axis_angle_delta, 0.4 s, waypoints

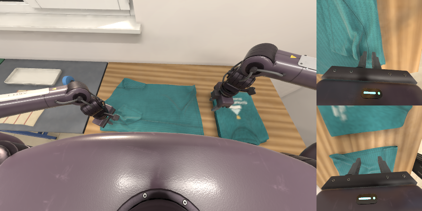R 380 -280 162, 0 0 -100, -100 2 0, 51. L 296 287 57, 0 0 -100, -93 36 0, 15. Base. Camera 116 3 666, 44 2 -90, 4 -100 0

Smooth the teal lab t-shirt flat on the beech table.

right position: 0.0 0.0 0.0; rotation: 0.99 -0.11 -0.03 0.1
left position: 2.2 -0.8 2.3; rotation: 0.50 0.86 0.01 0.1
base: 0.0 0.0 0.0
